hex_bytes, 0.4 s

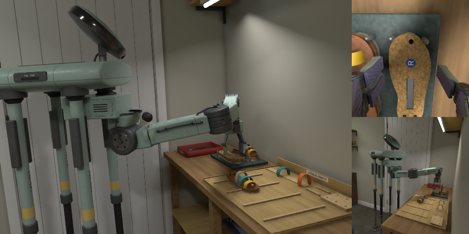R 261 389 1407, 1 100 -1, -95 0 -31, 78. Base. Camera 1259, -1 15 99, 100 6 0

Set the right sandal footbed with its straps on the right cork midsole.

AC294B6777E97D17FA7C2800800800
